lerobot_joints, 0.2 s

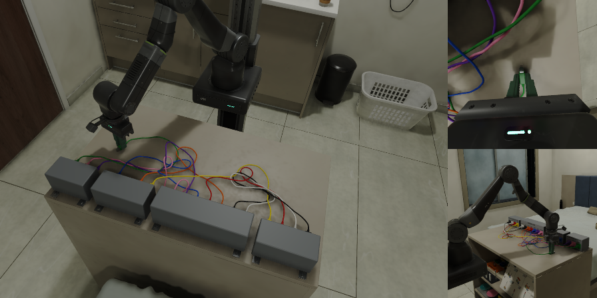R joints 20 53 77 0 50 -3, 566 -248 871, 0 1 -100, -29 -96 -1, 12. Torso joints 487. Base. Camera 1232 287 1739, -66 -15 -74, -30 95 7
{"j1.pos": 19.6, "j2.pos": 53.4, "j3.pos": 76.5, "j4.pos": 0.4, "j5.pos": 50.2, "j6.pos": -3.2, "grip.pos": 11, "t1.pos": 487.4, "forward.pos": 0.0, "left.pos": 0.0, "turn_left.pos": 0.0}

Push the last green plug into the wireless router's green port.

{"j1.pos": 22.3, "j2.pos": 53.8, "j3.pos": 74.2, "j4.pos": 7.8, "j5.pos": 53.0, "j6.pos": -10.3, "grip.pos": 0, "t1.pos": 487.4, "forward.pos": 0.0, "left.pos": 0.0, "turn_left.pos": 0.0}
